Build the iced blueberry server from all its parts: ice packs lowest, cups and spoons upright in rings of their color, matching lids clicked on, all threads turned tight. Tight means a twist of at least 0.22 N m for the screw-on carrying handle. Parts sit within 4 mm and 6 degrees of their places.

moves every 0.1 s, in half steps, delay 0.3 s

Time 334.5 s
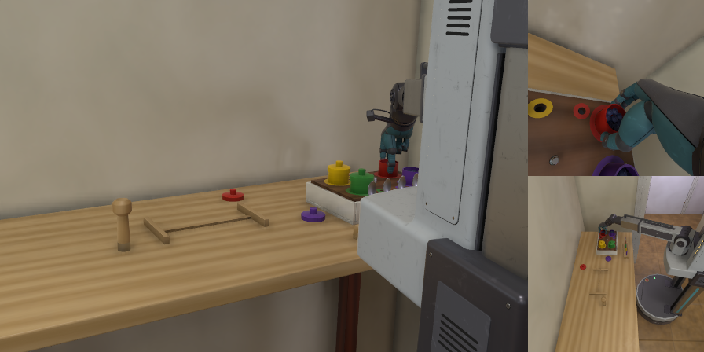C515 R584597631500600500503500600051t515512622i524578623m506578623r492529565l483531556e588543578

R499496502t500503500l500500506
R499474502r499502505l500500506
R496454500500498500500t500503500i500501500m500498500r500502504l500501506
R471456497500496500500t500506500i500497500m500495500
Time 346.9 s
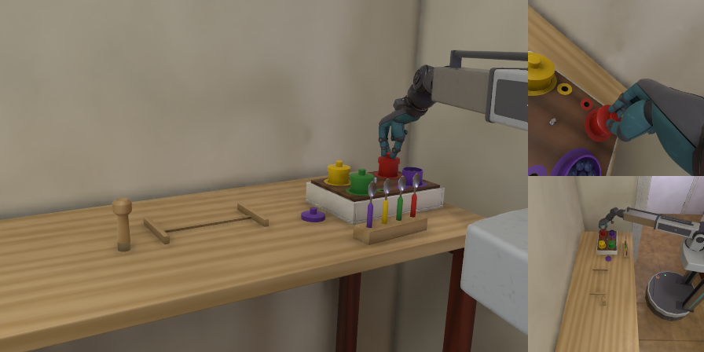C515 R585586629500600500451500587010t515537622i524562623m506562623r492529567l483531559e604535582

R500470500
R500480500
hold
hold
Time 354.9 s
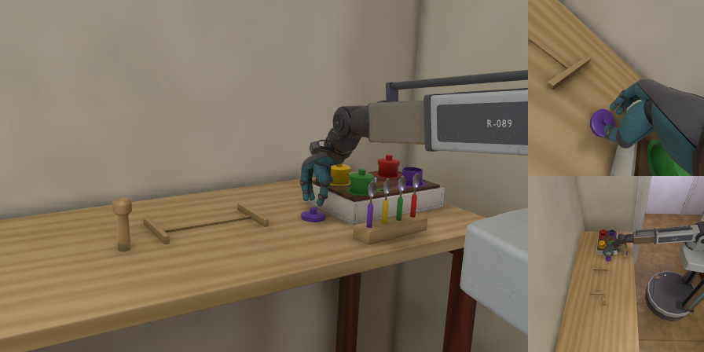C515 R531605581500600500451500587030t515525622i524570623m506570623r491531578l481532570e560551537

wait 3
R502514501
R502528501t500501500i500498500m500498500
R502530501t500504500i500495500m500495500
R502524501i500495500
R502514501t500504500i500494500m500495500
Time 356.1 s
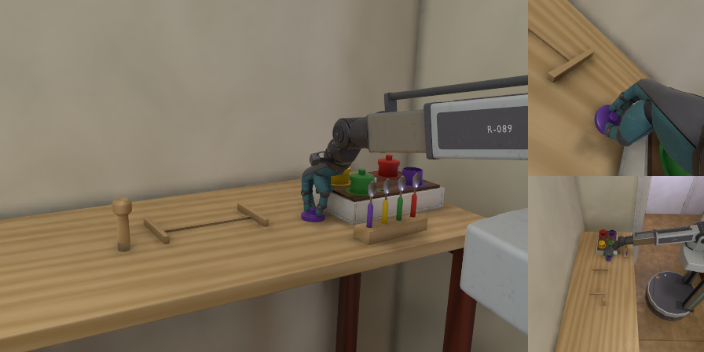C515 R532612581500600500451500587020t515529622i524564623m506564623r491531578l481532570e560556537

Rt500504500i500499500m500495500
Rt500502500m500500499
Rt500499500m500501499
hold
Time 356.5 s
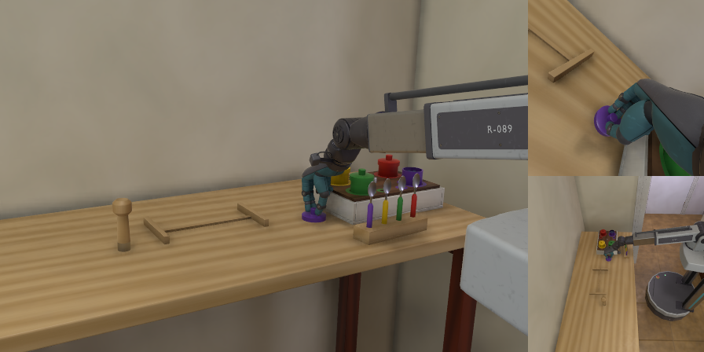C515 R532612581500600500451500587012t515532622i524560622m506559623r491531578l481532570e560556537

Ri499499500
hold
hold
R503472502i500496499
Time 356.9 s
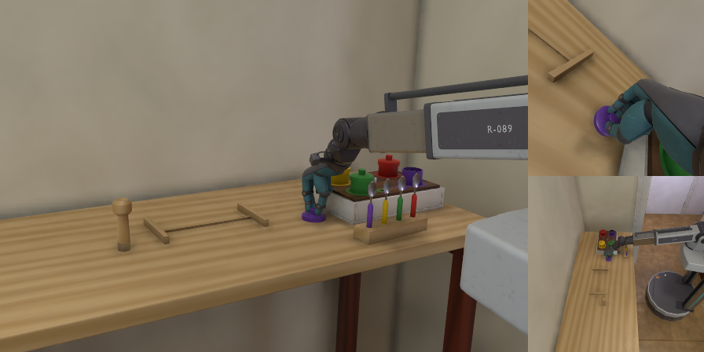C515 R532612581500600500451500587013t515532622i524560622m506560623r491531578l481532570e560556537

R509440505
R522420510i500496499
R535414516t501507498i500501500m500499499l501500500
R545418522t501508498m500498499r500499496l501500498
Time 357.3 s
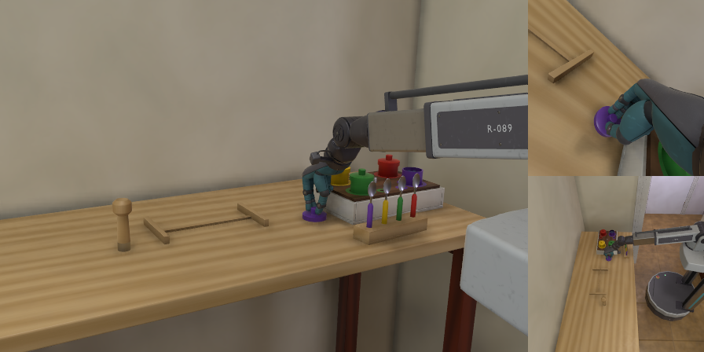C515 R532607581500600500451500587013t515531622i524558622m506560623r491531578l481532570e561551537

R555424525t501508498i499500500l502499496
R563434530i499496499m500497499r501499496
R573446534t500504499r501499496l502499496
R582464539r500499496l501500497
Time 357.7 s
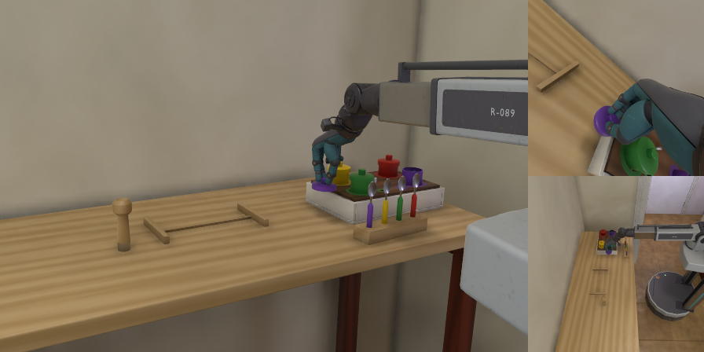C515 R540589585500600500451500587011t515533622i524559622m506560622r491531577l482532569e569535540

R587478542r500499496
R589490543t500505499r500499496l500500498
R589498543t501506498
R590502541t501507498r500500497l501500498
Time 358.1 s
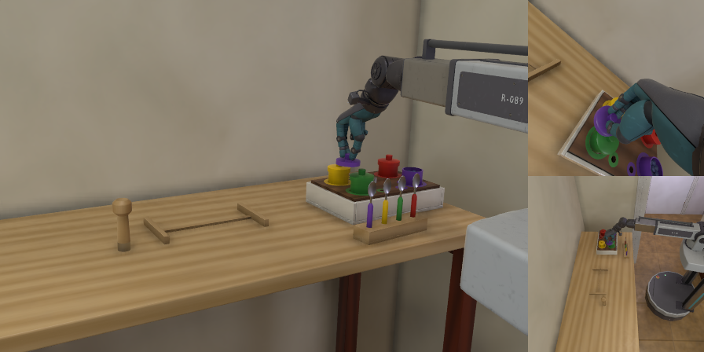C515 R556579592499600500451500587011t515533622i524558622m507559622r492530572l483531564e583528547

R590502541r500500497l501500498
R590502541r500500497
R587504542r500500497l501500499
R575504535r500500497l501500499
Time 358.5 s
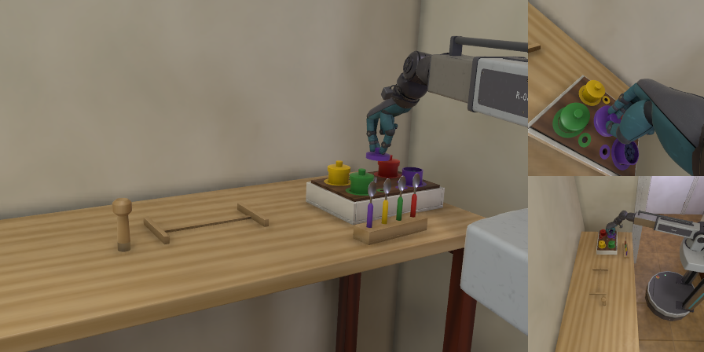C515 R576578601499600500451500587011t515533622i524558622m507559622r492529569l483531561e599528555

R558502527
R533502515
R510502506t501505499i499498500l500500501
Rr499501500l500500502
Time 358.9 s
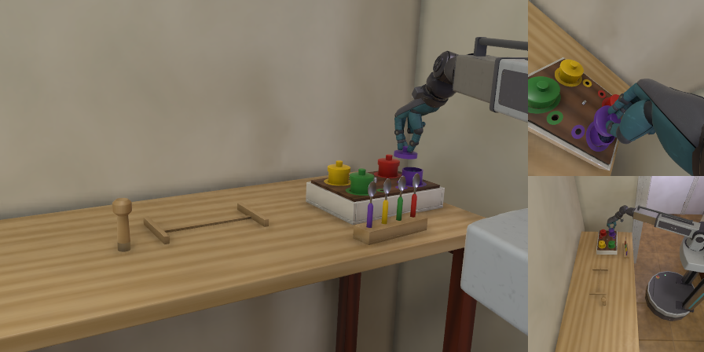C515 R594579610499600500451500587011t515533622i524558622m507559622r492529567l483531559e613528563

hold
Ri500497499r499501501l501501503
hold
hold
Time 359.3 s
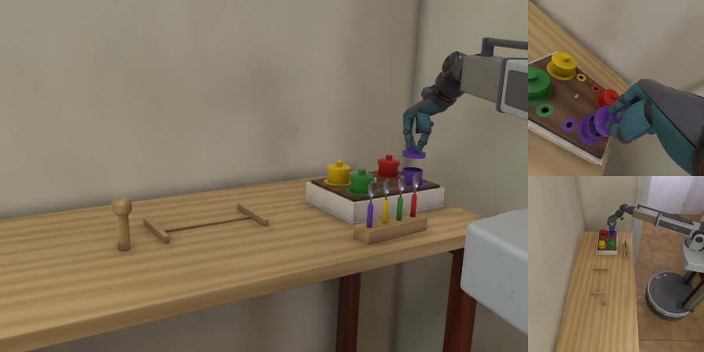C515 R596579611499600500451500587011t515533622i523559622m507559622r492529567l483530560e614529563

R498500499
hold
hold
hold
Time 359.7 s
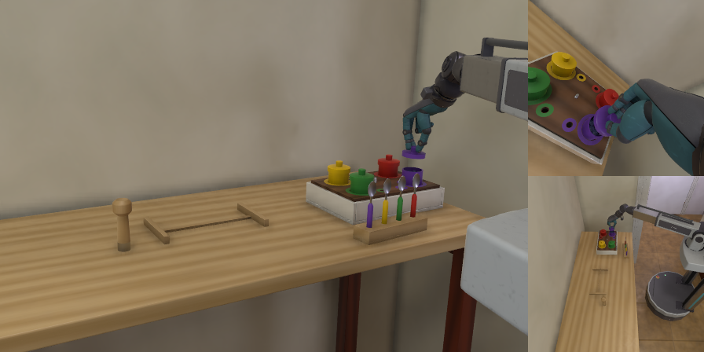C515 R596579611500600500451500587011t515533622i524559622m507559622r492530569l483531561e614529563

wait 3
R502522501
R503542499
R502548501
R502542501
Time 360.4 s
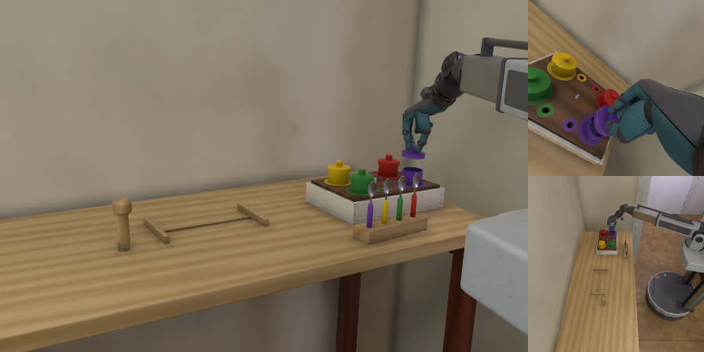C515 R596581611500600500451500587011t515533622i524559622m507559622r492530569l483531561e614530563

R500526500
hold
hold
R501508503t500506497i499496499
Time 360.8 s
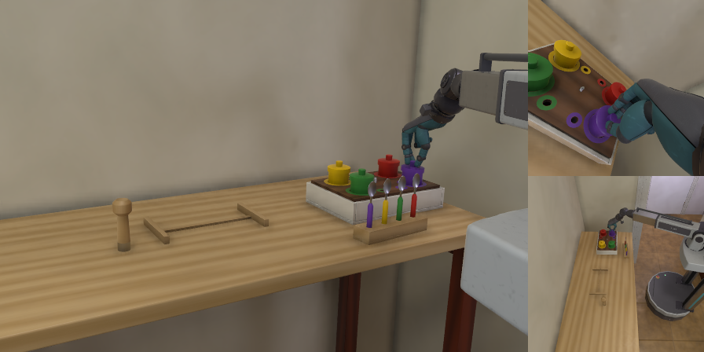C515 R596589610500600500451500587011t515533622i524559622m507559622r492530569l483531561e614537563

R501514503t500507497r500500497l501500500
R501520503l501500499
R501524503r500500496
Ri499497499l501500499
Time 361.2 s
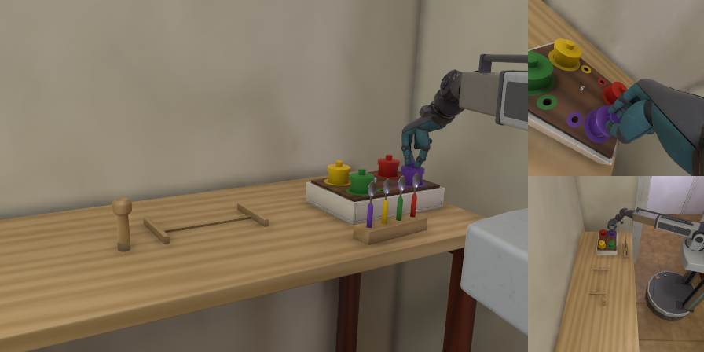C515 R596590610500600500451500587011t515533621i524559622m507559622r492530569l483531561e614538563

R501520503
R501508503
R501494503
R501478505
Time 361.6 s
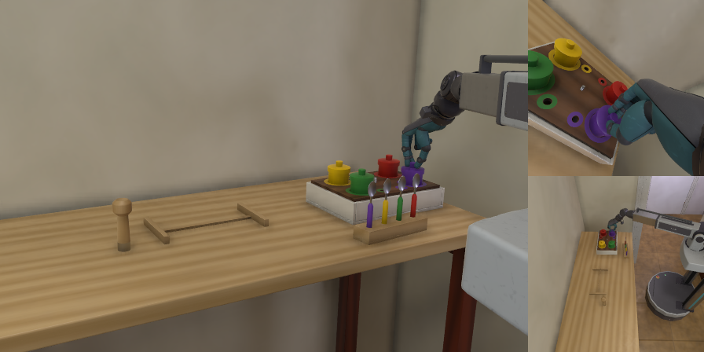C515 R596590610500600500451500587011t515533621i524559622m507559622r492530566l483531559e614538563

R501464505t501506499
R501474503t501505500i500498500r499500500l501500502
R501490503t501505499
Ri500497499r500500501l501500503
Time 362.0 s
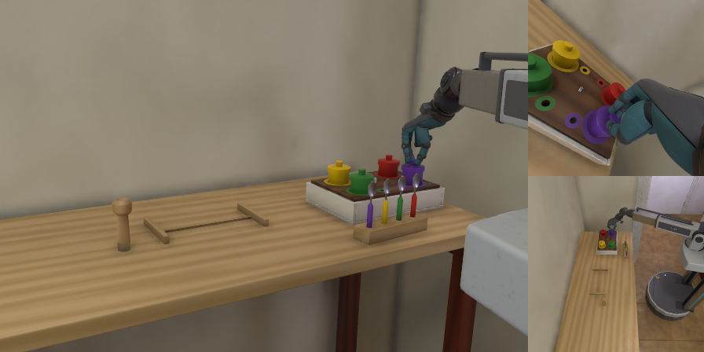C515 R596585611500600500451500587011t515534621i523559622m507560622r492530566l483531559e614534564

Rt500506498i499496499l501500502
Rt500507498i499495499m499496499r500500499l501500501
Rr500500497l501500499
hold
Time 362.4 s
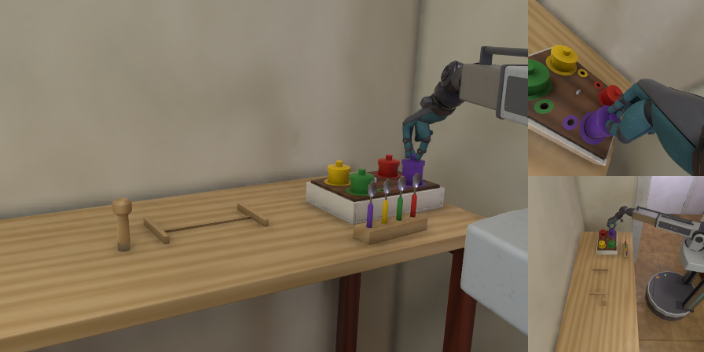C515 R596585611500600500451500587011t515534622i524559622m507560622r492530568l483531561e614533564

Ri499496499
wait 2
R499518497
R499534495t501508497r499500498
R498524496
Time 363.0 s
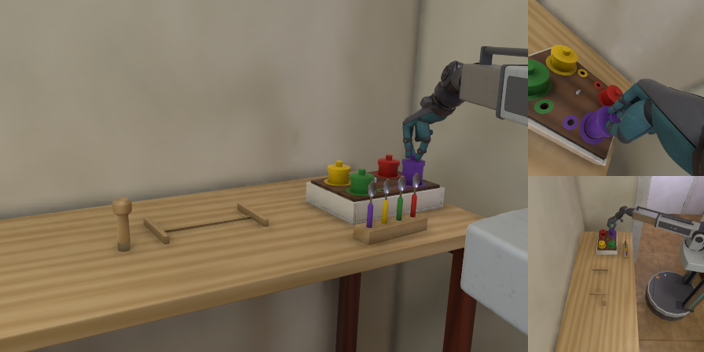C515 R596585611500600500451500587010t515533622i524558622m506559623r492530566l483531559e614533564

R500506500
hold
hold
Rt501507498i500497500
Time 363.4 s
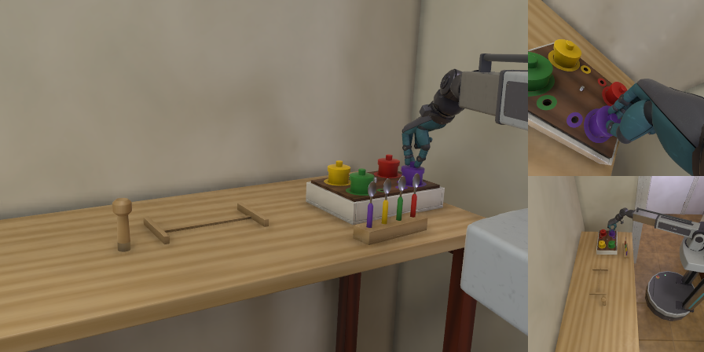C515 R596589611500600500451500587010t515534622i524558622m506559623r492529566l483531559e614537563

R500500500500502500500t501503499i500499499m500499499r500500499l501500500
Rt500499500i500501500m500501500r501500500l501500500
Rr499500500l500500501
Rt500499500i500501500m500501500r499500500l500500501
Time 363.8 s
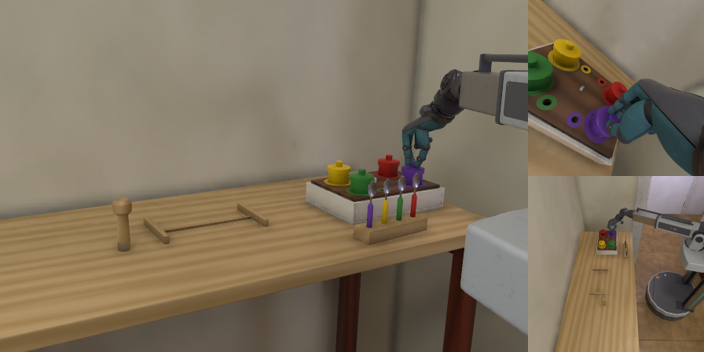C515 R596589610500600500452500588010t515534622i524559622m506559623r492529566l483531559e614537563

Rt500499500i500501500m500501500r499500500l500500501
Rt500498500i500503501m500503500l501500500
Rt500494500i500507501m500506500r500500502l501500502
Rt500494500i500508500m500507500r500501504l501500505
Ri500506500r500501505l501500506
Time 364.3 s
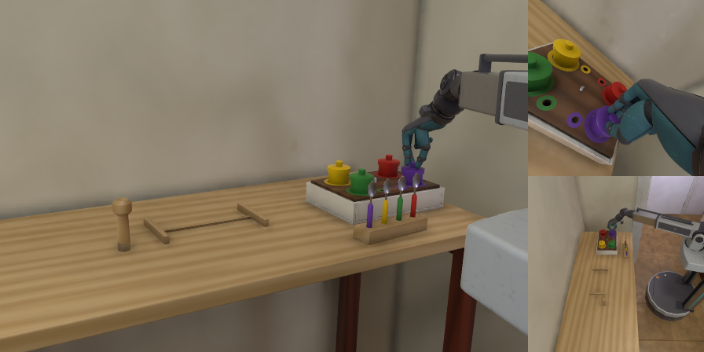C515 R596589610500600500452500588015t515531622i524561623m506562623r492529567l482530559e614537563

Rt500499500r499502505l500501508
Rr499502504
R500482500i500501500r500501503l500502504
R500460496r500500502l500502504
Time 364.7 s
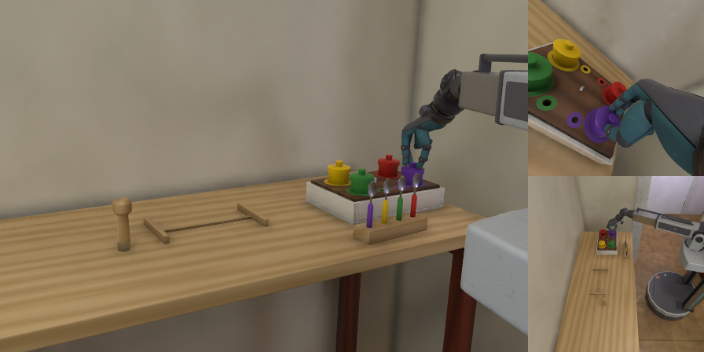C515 R596589610500600500452500588027t515526622i524568623m506568623r492530572l482530565e614537563

R494458471500498500500l500501502
R488468442500496500500r500500501l500501502
R483476423500494500500m501501500r500500501
R481484414498494499500r500500501
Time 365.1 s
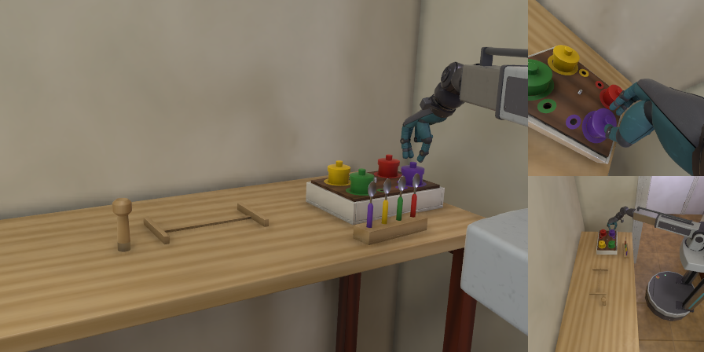C515 R595583608500600500452500588027t515526622i524569623m506568623r491532576l481532569e614532560

R480490412498494499500
R483492411
R482496413499494502500
R481500414499494502500
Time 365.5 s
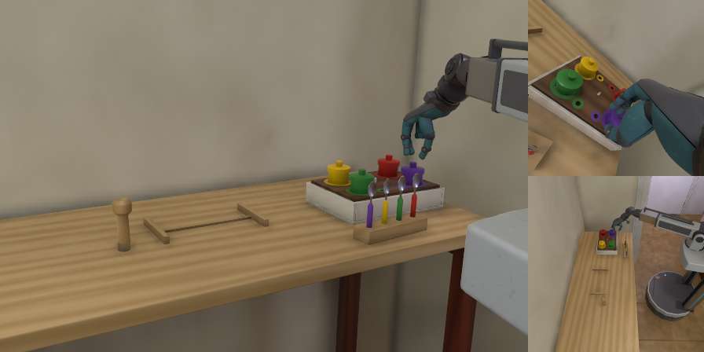C515 R591579589500600501448500586028t515526622i524569623m507569623r492532578l481532570e611528542

R483506425498494499500
R489512440
R492510465
R497504489499498502500
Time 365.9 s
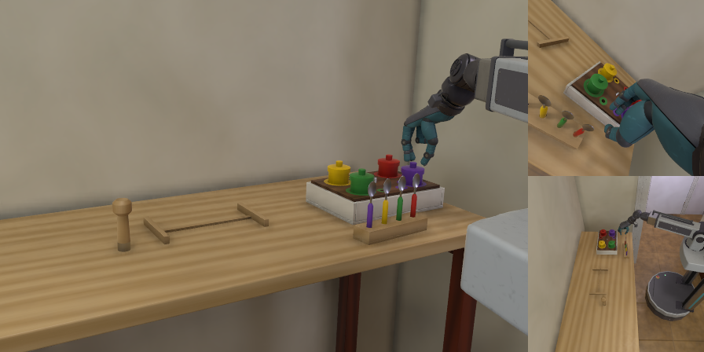C515 R588578570500600501445499583028t515526622i524569623m507569623r492532578l481532570e609528524

hold
hold
hold
hold
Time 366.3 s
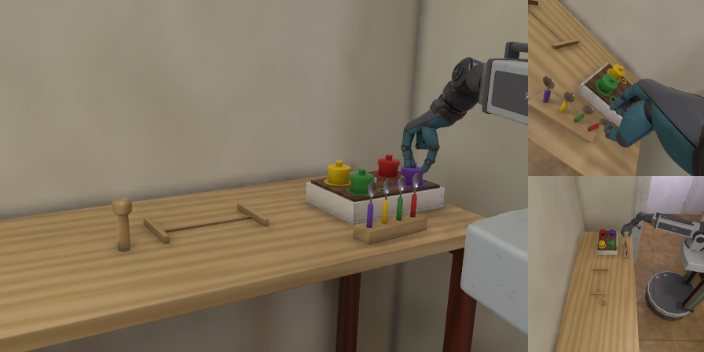C515 R587580566500600500444499583028t515526622i524569623m507569623r492532578l481532570e609529520

hold
R499528502
R500558504t500501500i500497500m500498500
R500572504t500505500i500494500m500495500
R501574503i500493499
R499564502i500493499m500495500
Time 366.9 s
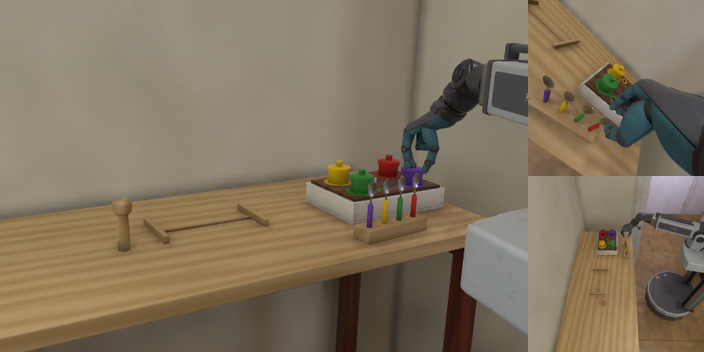C515 R586584566500600500444500583028t515526622i524569623m507569623r492532578l481532570e609534520

R499548502t500504500i500495499m500495500
R502526501t500504500i500498500m500495500
R502508501t500504500i500499500m500495500
Rt500504500i500499500m500495500
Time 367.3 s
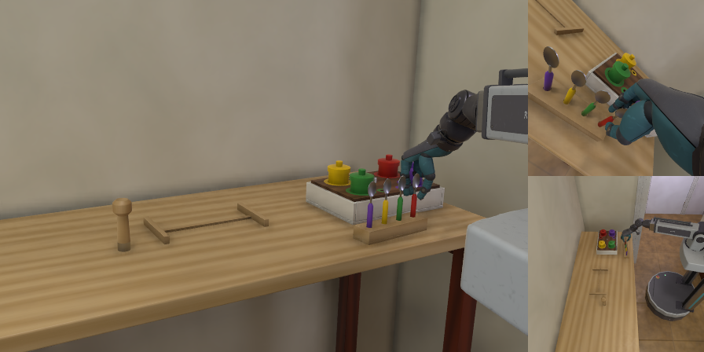C515 R586599566500600500444500583016t515531622i524561622m507564623r492532578l481532570e608545521

Rt500504500i500497499m500495500
Rt500504500i500495499m500495500
Rt500499500m499500500
Ri500502500
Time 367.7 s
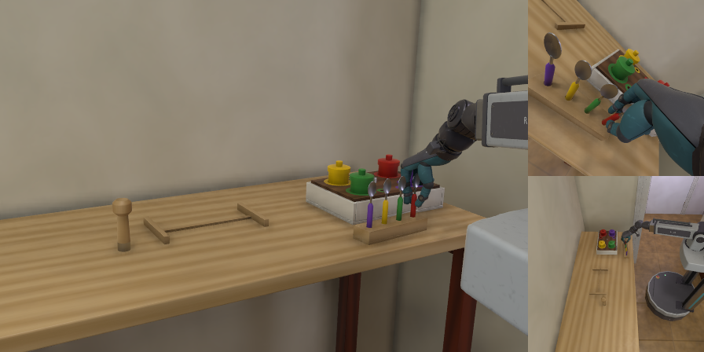C515 R586601566500600500444499583008t515535622i524559622m507558623r492532578l481532570e609546521

Ri499500500
Ri500497499
Rt500504499i500498500m500497499
Rt501510497i499496499m500495498r500499498l501500498
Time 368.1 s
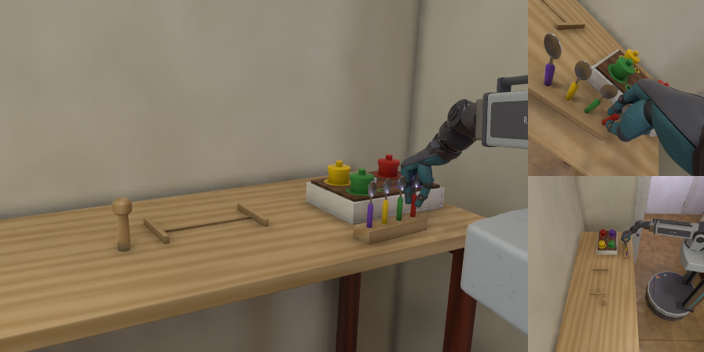C515 R586601566500600500444499583008t515534622i524557622m506558623r492532578l481532570e609546521

Rt501511496i499497499m500494497r500499496l502499496
hold
Ri499496499m500494498r500499496l502500496
Rt500509497m500494498r500499496l502500496
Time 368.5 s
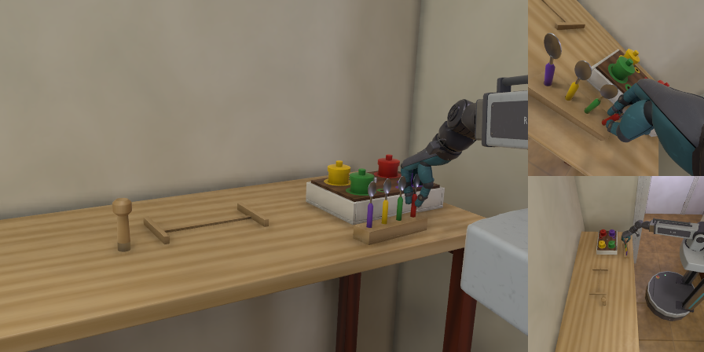C515 R586601566500600500444499583004t515537622i523555621m506557623r492531577l482532569e609546521

Rr500499496
R501498503i499495499r500499496l501499496
R501484503t500510496r500499496l500499496
R500470500t501511496r500499496
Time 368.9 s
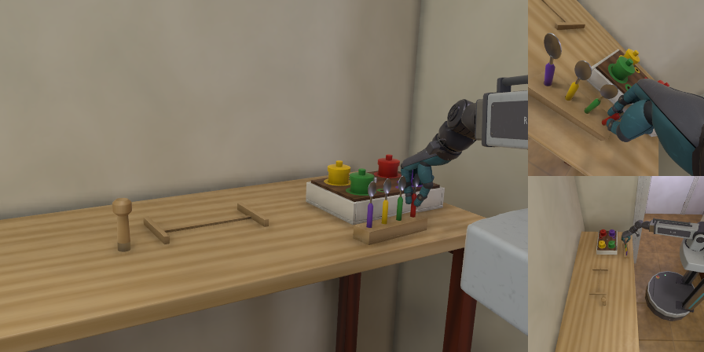C515 R586601566500600500444499583003t515537622i523554621m506556623r492530572l484532563e609546521

R500462500m499494497r500499496l500500497
R501458503r500499496
R498448511m499493497r500500496l500500498
R495440525498502499500m500494497
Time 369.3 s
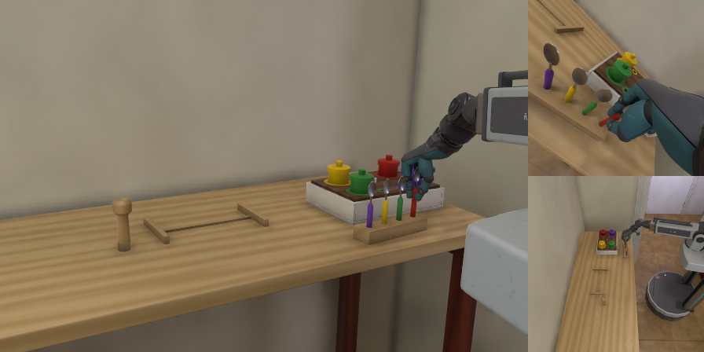C515 R586595566500600500444499583003t515537622i523554621m506556623r492529568l483531559e609541520

R487452555r500500497
R479472583500504500500
R477486595
R477490598502504501500t501512496r500501498
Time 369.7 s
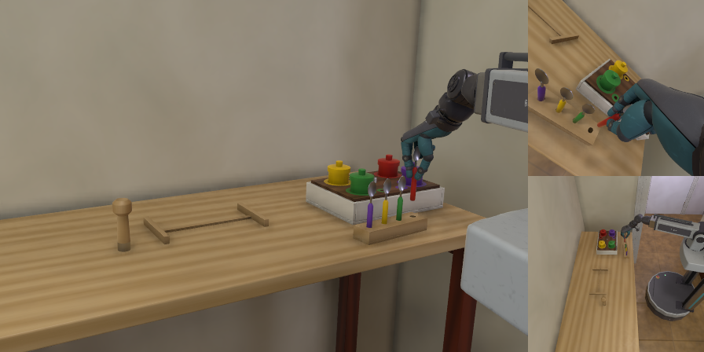C515 R585583572500600500445500583003t515537622i523554621m506556623r492528565l483531557e607532526

R476492600502504501500t501513495m500493497
R476494597
R476496597500504500500
R476500597
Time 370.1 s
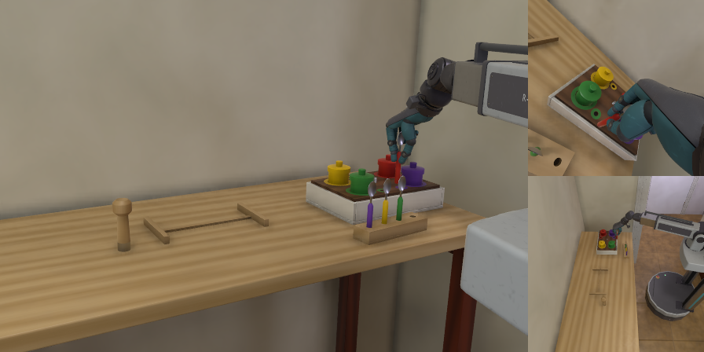C515 R579581596500600500447500585003t515537622i523554621m506556623r492529564l483531557e601530547

R476504597502504501500
R478508594
R481510579502504501500
R484510563
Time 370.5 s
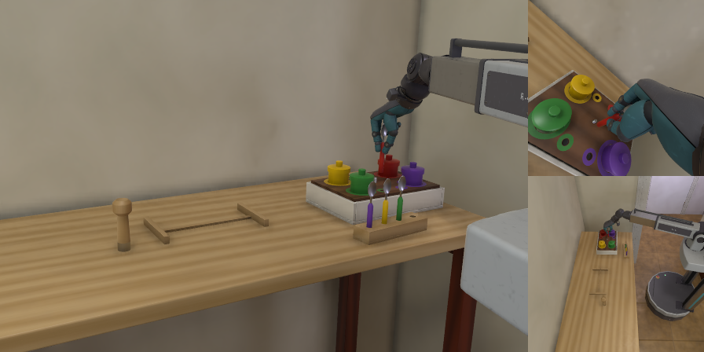C515 R573581617500600499449501586003t515537622i523554621m507556623r492529564l483531557e596530568

R491506534
R498502511
hold
hold
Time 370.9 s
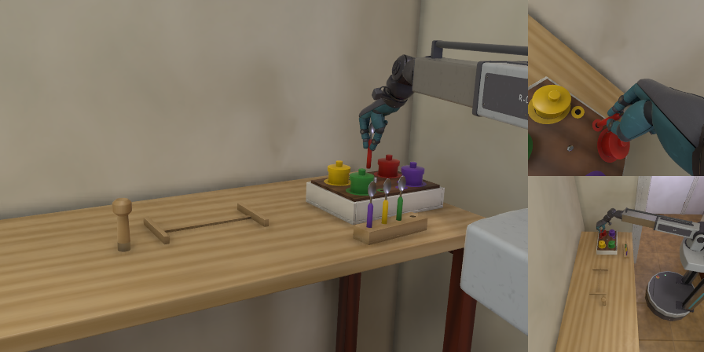C515 R570583628500600499451500587003t515537622i523554621m507556623r492529564l483531557e592531581

hold
hold
hold
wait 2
R502514504
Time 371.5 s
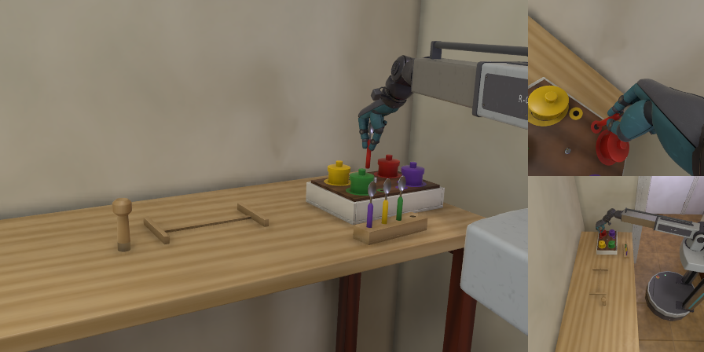C515 R570583628499600500451500587003t515537622i523554621m507556623r492529564l483531556e592531581

R506528506
R504530505
R502526501
R501516498m499492496
hold
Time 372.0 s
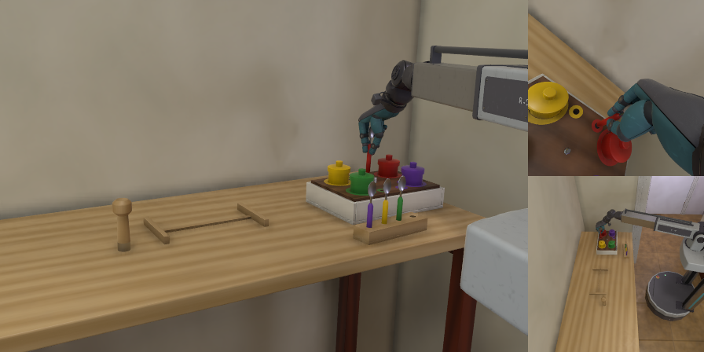C515 R571587629499600500451500587003t515537622i523554621m507556623r492529564l483531557e593535582

R502500501
hold
hold
hold
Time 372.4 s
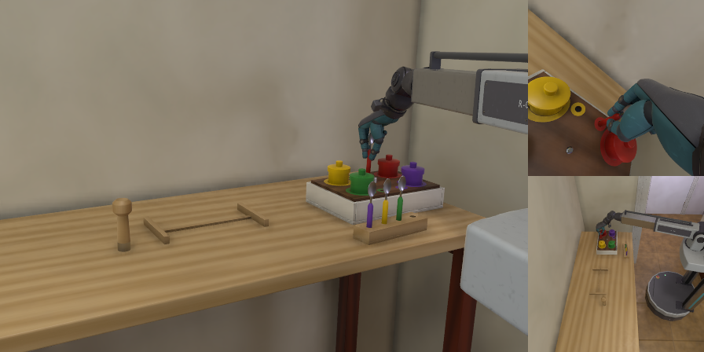C515 R571589628499600500451500587002t515537622i523554621m506556623r492529564l483531556e593537581

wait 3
R500508500
R498518499
R498524499
R498522499
R500514500
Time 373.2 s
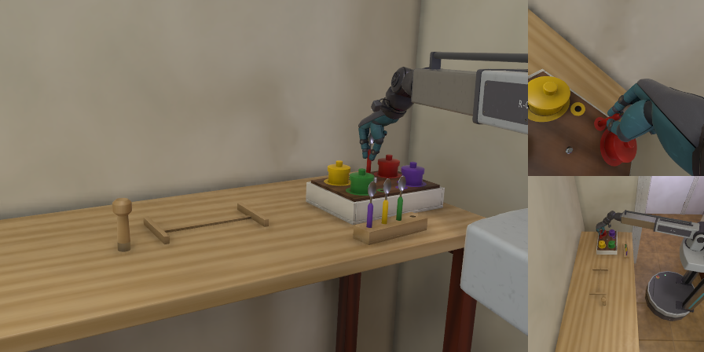C515 R571591628499600500451500587002t515537622i523554621m506556623r492529564l483531557e592539581

R500504500
hold
hold
R501502503500502500500t500509497i500498500m499494498
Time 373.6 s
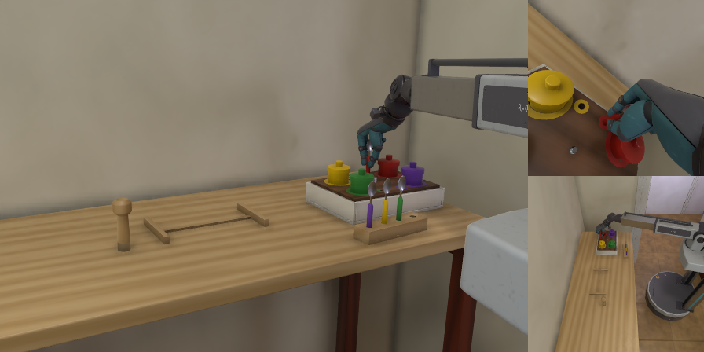C515 R570594628499600500451500587002t515537622i523554621m506556623r492529564l483531557e592541581

Rt500503499i500499500m500498499r500500499
R500502500t500499500i500501500m500501500r500500499
Rr499500500
Rt500499500i500501500m500501500r499500500
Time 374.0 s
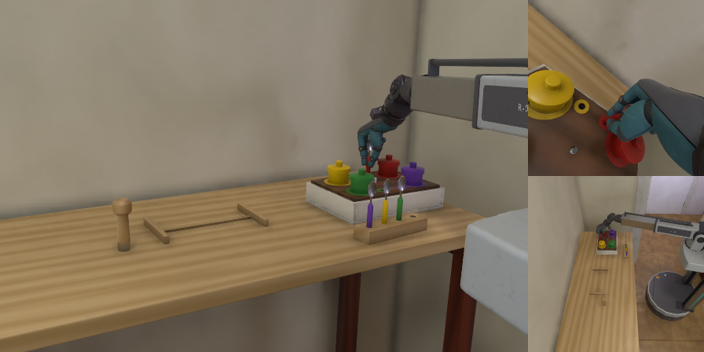C515 R570594628499600500451500587003t515537622i524554621m506556623r492529564l483531557e592541581

Ri500501501m500501500r499500500
Rt500497500i500503501m500503500r500500499
Rt500493500i500510502m500508500r500500503l500500503
Rt500490500i500513502m500511500r500501506l500500505
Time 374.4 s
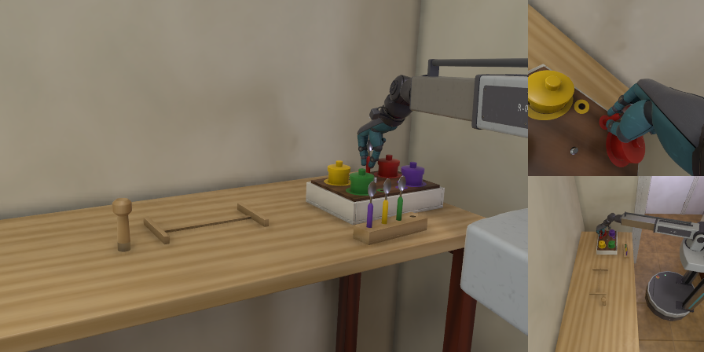C515 R570594628500600500451500587007t515535622i524555621m506558623r492529564l483531557e592542581

Rt500493500i500510501m500508500l500501510
R502492501t500501500i500501500m500499500l500501506
R502470501t500501500i500500499m501500500r499501508
R500448500t500497500i500504500m500504500r499501507l501500505
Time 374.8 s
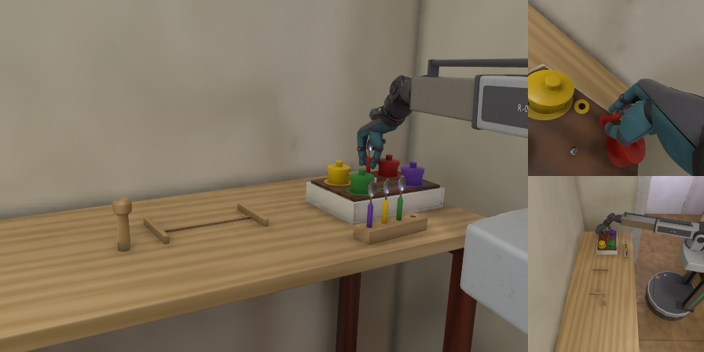C515 R570594628500600500451500587025t515527622i524567623m506567623r492529569l482531561e592542581

R500442500t500494500i500507500m500508500r499500505l501500505
R500440500r500501503l500501505
R502442501m500503500l500501502
R502446492t500503500i500497500m500497500l500501502
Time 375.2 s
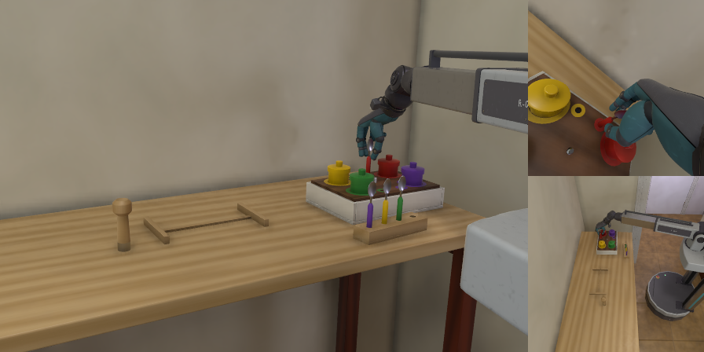C515 R570585628500600500451500587030t515525622i524570623m506570623r491530577l483531568e592534581

R503458467500496500500t500507499m500497499r500500499l500501501
R507470441500490500500t500501500i500499500m500499500r500500499
R509488417500488500500t500499500i500499500m500499500
R511502407500486500500t500499501
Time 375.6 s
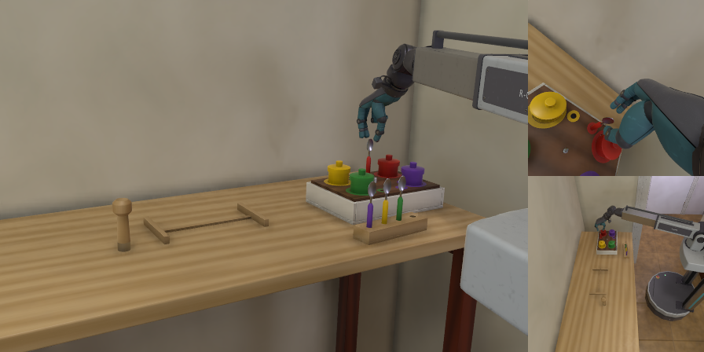C515 R571573623500600500449500586028t515527622i524569623m506570623r491531578l482532570e593524578

R511508402498484499500m500498500l500500501
R509508401498484499500t500501500
R509508401498486499500
R511508402497486501500
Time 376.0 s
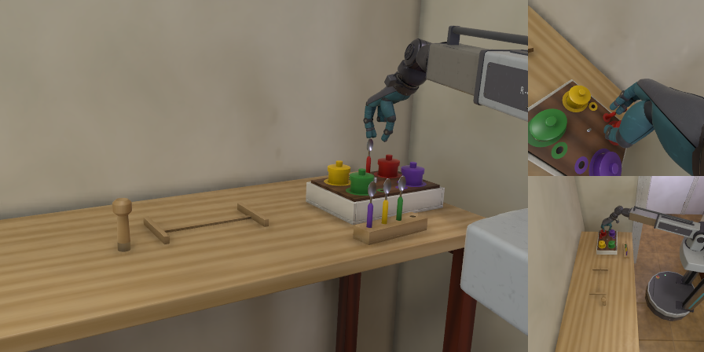C515 R573573605500600501442499581029t515525622i524569623m506570623r491531578l482532570e597523560

R511510402499486502500
R511512402500484500500
R511516402498484499500
R510520408497486501500
